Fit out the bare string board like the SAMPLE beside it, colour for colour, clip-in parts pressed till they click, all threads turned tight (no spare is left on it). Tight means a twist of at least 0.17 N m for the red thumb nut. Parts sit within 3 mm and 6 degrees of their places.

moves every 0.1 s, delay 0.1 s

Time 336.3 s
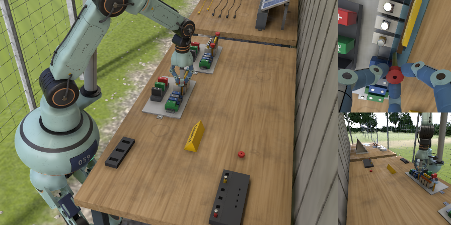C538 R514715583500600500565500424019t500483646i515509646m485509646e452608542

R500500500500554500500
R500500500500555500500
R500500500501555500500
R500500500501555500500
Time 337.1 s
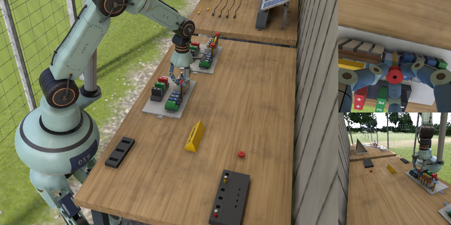C538 R515715583500600500437500423019t500483646i515509646m485509646e452608542

hold
hold
R500500500500496500500t500509496i489493494m511493494
R500500500500493500500t500503498i496498498m504497498
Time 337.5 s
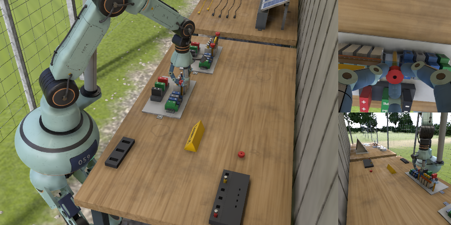C538 R515715583500600500437500423019t500483646i515509646m485509646e452608542

R500500500500488500500t500499500i501500500m499501500
R500500500500481500500t500497500i503501500m498502500
R500500500500466500500t500496500i504501500m497503500
R500500500500452500500i503501500
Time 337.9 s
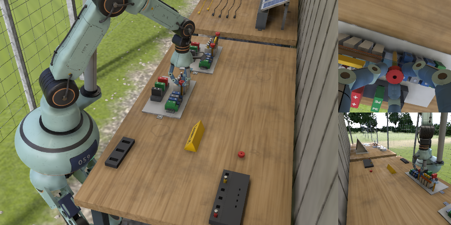C538 R515715583500600500464500407025t500479646i518511646m483510646e452608542

R500500500499445500500
R500500500499444500500t500499500
R500500500500443500500t500499500i501500500m499500500
R500500500500444500500
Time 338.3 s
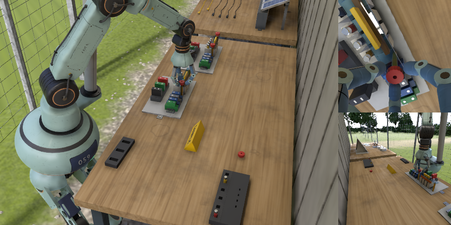C538 R515715583500600500546500411029t500477646i519512646m481511646e452608542

R500500500500444500500
R500500500500443500500
R500500500500444500500
R500500500499444499500
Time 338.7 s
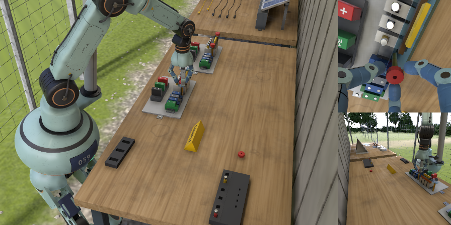C538 R514715583500600500599500486030t500477646i520511646m480511646e452608542

R500500500499443499500
R500500500500443500500
R500500500500444500500
R500500500499443500500
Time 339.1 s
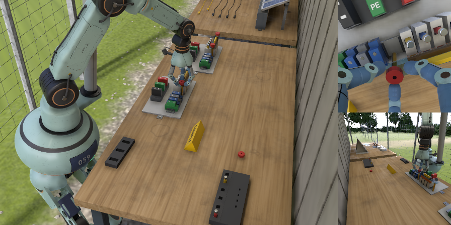C538 R514715583500600501582499557030t500477646i520511646m480511646e452608542

R500500500499443500500
R500500500499443500500
R500500500500444500500
R500500500500444500500
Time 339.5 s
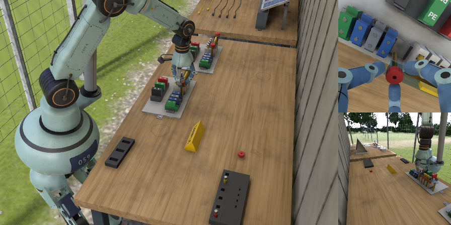C538 R514715583500600500511500599030t500477646i520511646m480511646e452608542

R500500500500443500500
R500500500499443499500
R500500500499444499500
R500500500500444500500
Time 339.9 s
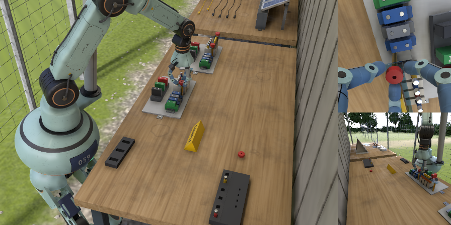C538 R514715583500600500425500566030t500477646i520511646m480511646e452608542

R500500500500443500500
R500500500499443500500
R500500500499444500500
R500500500500448500500
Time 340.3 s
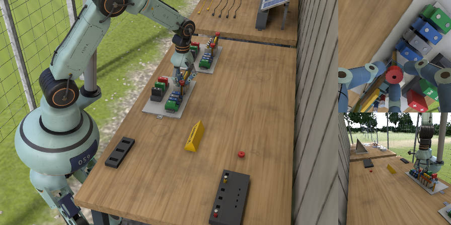C538 R514715583500600500400500497030t500477646i520511646m480511646e452608542

R500500500500467500500
hold
hold
hold
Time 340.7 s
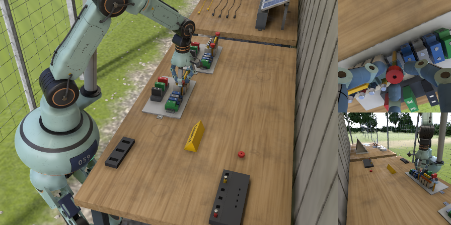C538 R514715583500600500405499469030t500477646i520511646m480511646e452608542

Rt500505500i496498500m504498500
hold
Ri496498500
Rt500499500i496498500m504498500
Rt500501500i499500500m500499500
Rt500509496i490494495m510494495
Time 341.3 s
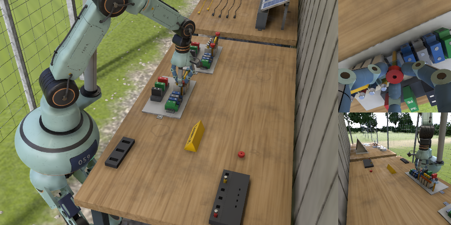C538 R514715583500600500405500469023t500480647i517510647m484509647e452608542

Rt500517492i480489488m519489488
Rt500522488i474485482m526486482
Rt500520489
Rm524486484
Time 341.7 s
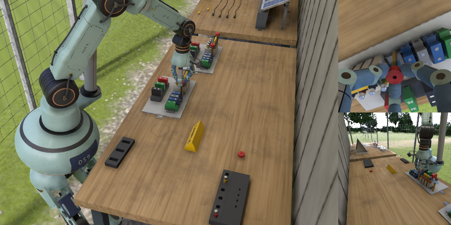C538 R515715583500600500405499469018t500483646i515509646m486509645e452608542

Rt500519490
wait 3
R500500500500523500500
R500500500501546500500
R499499500501555500500
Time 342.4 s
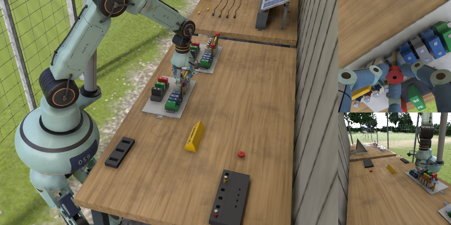C538 R515715583500600500401500513018t500483646i515509646m486509645e452608542

R499499500500555500500
R500500500500555500500
R500500500500556500500
R500499500501556500500
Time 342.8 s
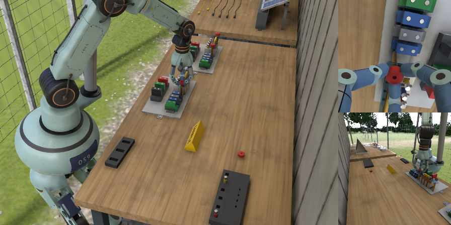C538 R515715583500600500443500582018t500483646i515509646m485508645e452608542

R500500500501556500500
R499500500501556501500
R499500500500555501500
R500500500500556501500i476487484m524487484
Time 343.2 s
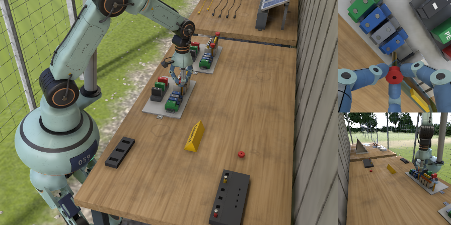C538 R515715583500600500523500597018t500483646i515509646m485508645e452608542

R499500500500555500500
R499500500501555500500
R500500500501554500500
R500500500500546500500
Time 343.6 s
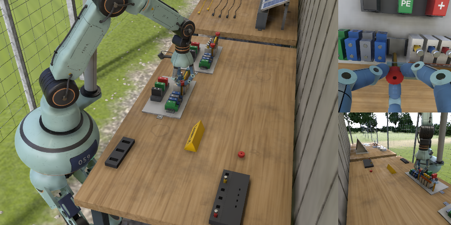C538 R515715583500600500586500551018t500483646i515509646m486509645e452608542

R499500501500539500500
R499500501501535500500
R500500500501534500500
R500500500500534500500
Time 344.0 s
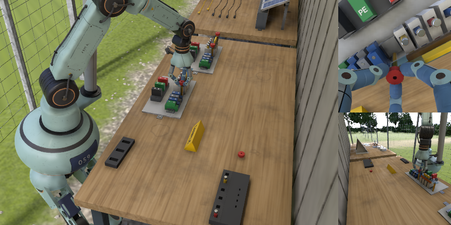C538 R514715583500600500600500507019t500483646i516507646m487511645e452608542

R500500501500533500500i473491484m521482484
R500499500500525500500t500514493i479496490m514483490
R500499500500516500500t500513494i480497491m512482491
R500500500500512500500t500515492i476497488m514481488
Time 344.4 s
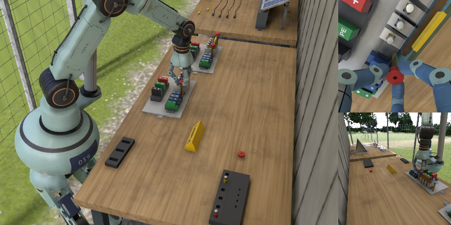C538 R514715583500600500595500470019t500483646i516506646m488513646e452608542

R500500500500497500500t500516492i475496487m516480487
Ri475497487m516479487
hold
hold
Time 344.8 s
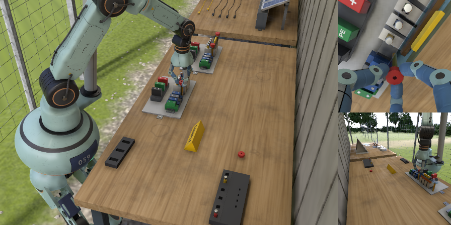C538 R515715583500600500596500473018t500483646i515508646m486510646e452608542

hold
R500500500500501500500t500518490i474493485m520480484
R500500500500503500500t500519489i473492484m521479483
R500500500500504500500
R500500500500504500500
R500500500500503500500
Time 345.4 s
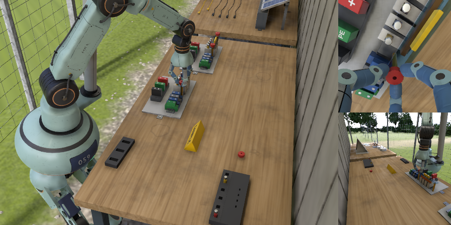C538 R515715583500600500595500469018t500483645i514508646m486510646e452608542

R500500500500503500500
R500500500500503500500
R500500500500503500500
R500500500500504500500
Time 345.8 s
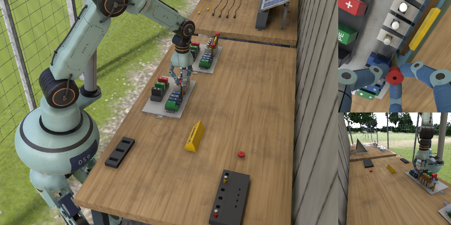C538 R515715583500600499594500465018t500483645i514508646m486510646e452608542

R500500500500504500500i473493484m520478483
R500500500500503500500
R500500500500503500500
R500500500500504500500
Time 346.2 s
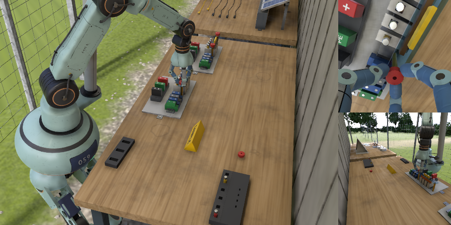C538 R515716583500600499592500461018t500483645i514509646m486510646e452608542

R500500500500504500500
R500500500500504500500
R500500500500503500500
R500500500500503500500
